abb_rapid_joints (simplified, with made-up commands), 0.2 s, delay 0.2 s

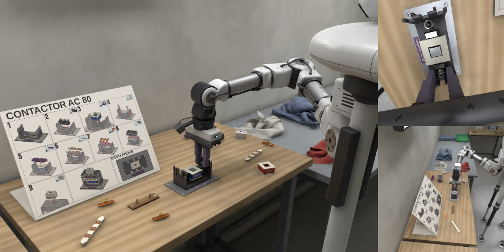R joints 25 104 -88 120 -78 85 -11, 579 241 920, 1 -1 -100, 96 27 1, 21. Torso joints 603. Base. Camera -334 789 1465, 82 -44 -37, -47 -88 2
MoveAbsJ [25.4,104.1,-88.4,120.4,-77.7,84.8,-10.8], v10, fine, tool0;
g_MoveTo 21.1;
Set_torso [602.8];
Set_base [0.0,0.0,0.0];

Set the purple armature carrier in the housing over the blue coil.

MoveAbsJ [25.8,105.3,-86.3,119.8,-75.7,86.1,-11.4], v80, fine, tool0;
Set_base [-0.1,0.0,0.0];
